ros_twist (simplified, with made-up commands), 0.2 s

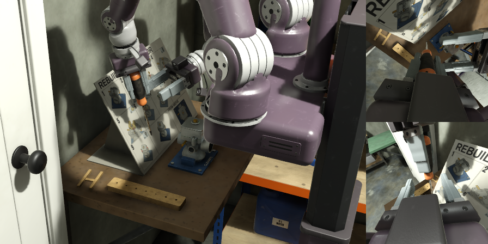R 372 -103 247, 46 83 -31, 87 -49 -1, 64. L 403 -57 259, -11 -24 -96, -73 -64 25, 32. Base. Camera -191 1050 852, 34 -81 -48, -92 -40 3

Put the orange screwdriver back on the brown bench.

right_twist: {linear: {x: 0.029, y: 0.037, z: -0.019}, angular: {x: 0.00, y: 0.00, z: 0.00}}
right_gripper: {position: 0.064}
left_twist: {linear: {x: 0.000, y: 0.000, z: 0.000}, angular: {x: 0.00, y: 0.00, z: 0.00}}
left_gripper: {position: 0.022}
cmd_vel: {linear: {x: 0.000, y: 0.000}, angular: {z: 0.00}}
